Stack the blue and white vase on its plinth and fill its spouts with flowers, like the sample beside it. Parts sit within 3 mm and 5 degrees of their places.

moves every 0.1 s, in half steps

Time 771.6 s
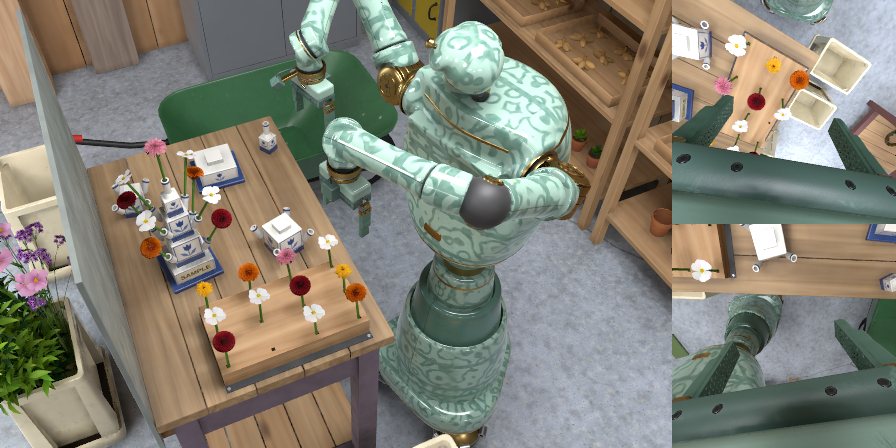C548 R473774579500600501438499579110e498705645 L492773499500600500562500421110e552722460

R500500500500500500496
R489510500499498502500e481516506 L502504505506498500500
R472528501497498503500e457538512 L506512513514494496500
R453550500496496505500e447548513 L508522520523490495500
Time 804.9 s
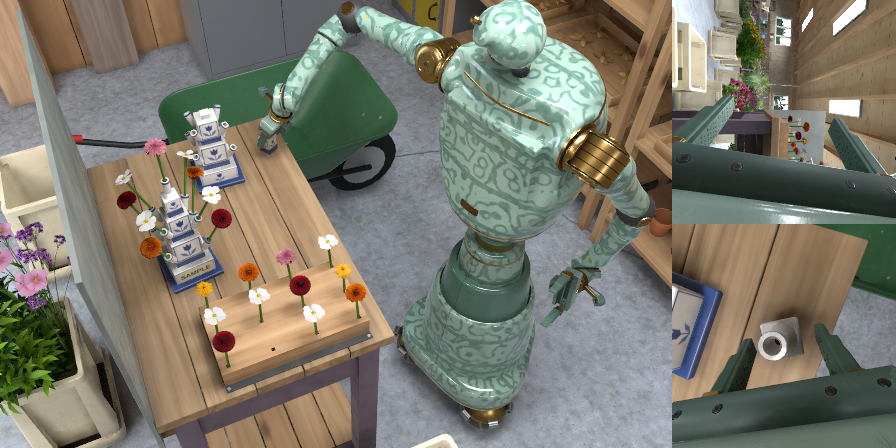C548 R432857657465590525558500582068e500766677 L623885513434481427505402520110e672823546

R492520506
hold
hold
R500498500500500500460
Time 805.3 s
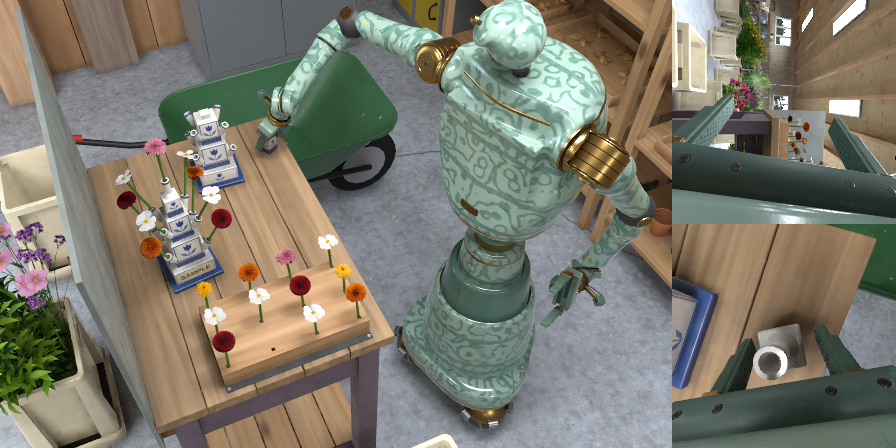C548 R431860658465590525558500582068e500768677 L623885513434481427505402520110e672823546

R500498500500500500460
R500498500500500500460
R500500500500500500490
R500500500500500500490
R501500498500500500490
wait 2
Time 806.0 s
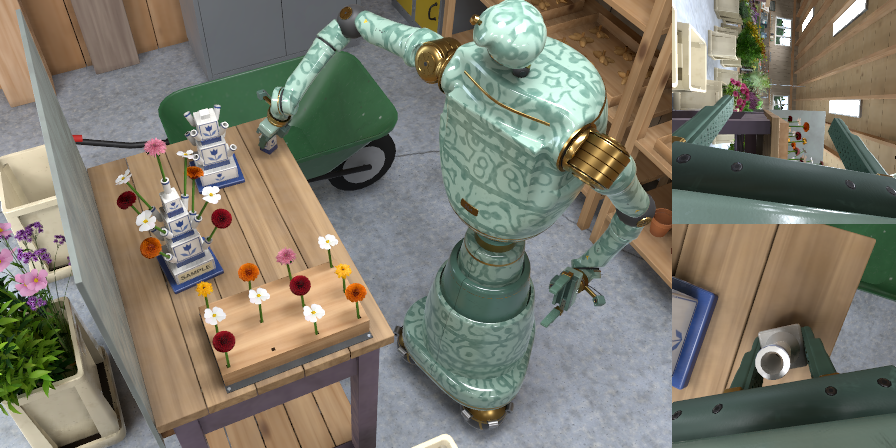C548 R431860658465590525558500582040e500768677 L623885513434481427505402520110e672823546

hold
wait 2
R500478500
R499452497500498500500
R489428490502488494500
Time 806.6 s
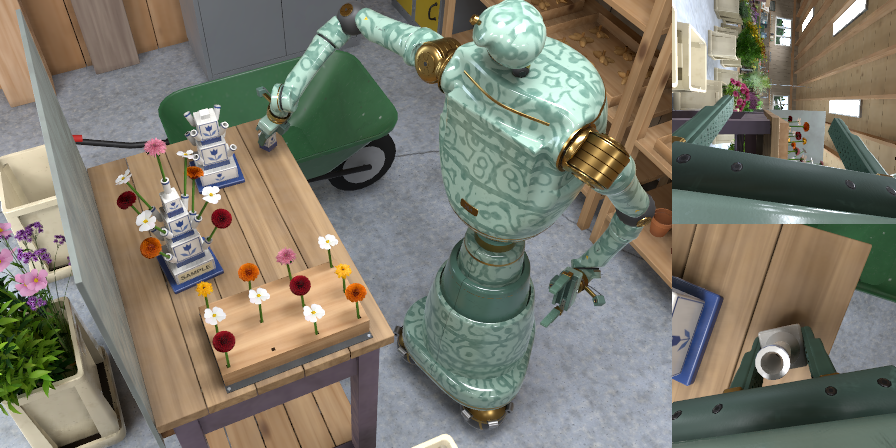C548 R431855657465590524557500582040e500765678 L622884513434481427505402520110e672823546

R480416480503476491500
R469408468501470490500
R465406460500468489500
R464408458498468493500
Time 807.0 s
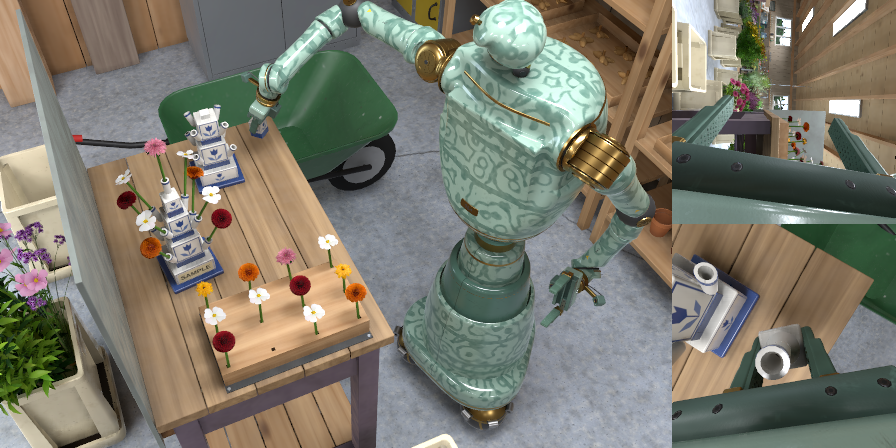C548 R426839652467592520543496590040e500761678 L623885513434481427505402520110e672823546

R466408458497468497500
R467406461494466500500
R467402463493464502500
R465406466492464504500
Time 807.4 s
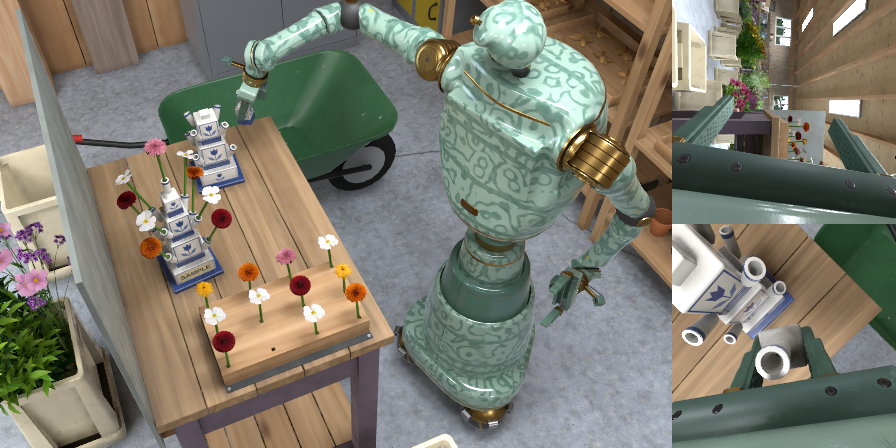C548 R418817643466594507516499599040e499762677 L623885513434481427505402520110e672823546

R461410467494464506500
R453422471493466508500e473534469
R444430472495466509500e459538449
R433442472499466508500
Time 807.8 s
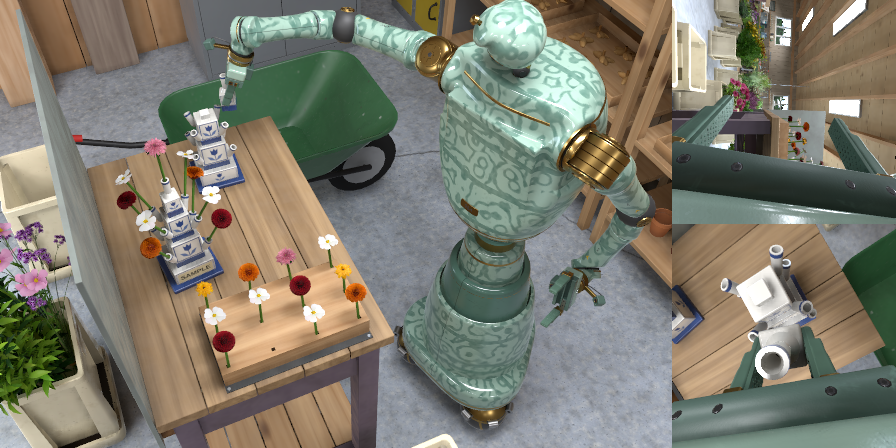C548 R408800637462592492490504599040e493769670 L623885513434481427505402520110e672823546

R430458471501466509500
R441480475504470508500
R457498483506478506500
R474516491505488504500
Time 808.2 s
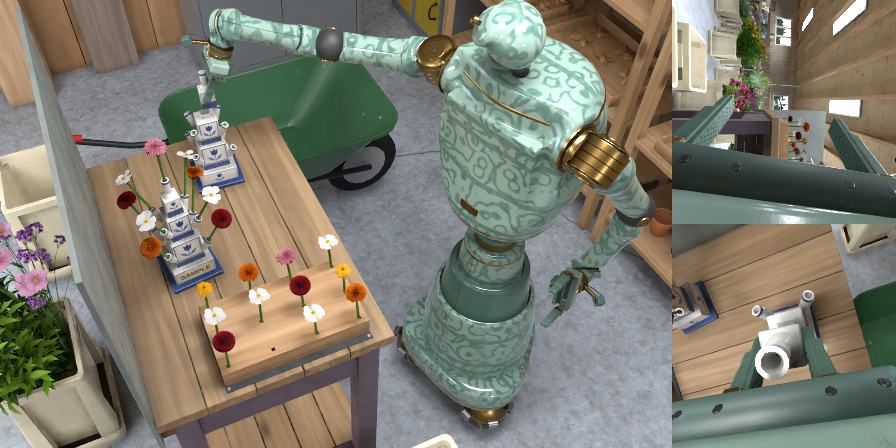C548 R396795631461591485468502595040e483772654 L622885513434481427505402520110e672823546

R482526496
R492522499
R498510499500500500500
hold
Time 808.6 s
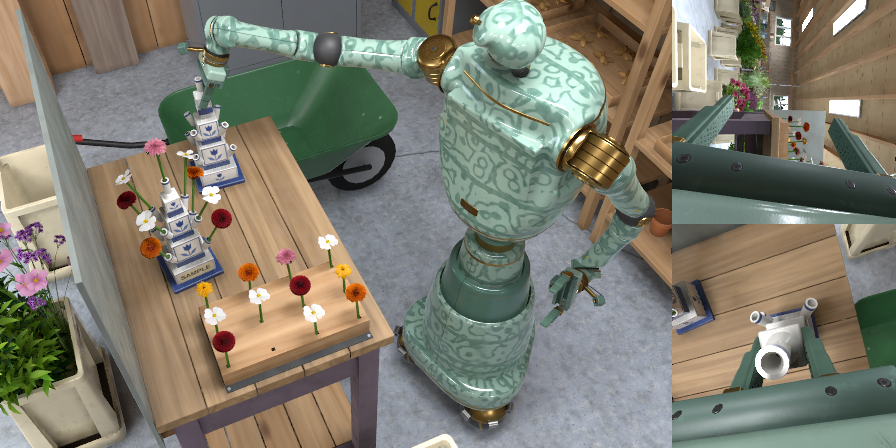C548 R394799631461591485466501594040e482773652 L622885513434481427505402520110e672823546

hold
R498502499501500503500
R496506499502498501500
R499504497502498501500
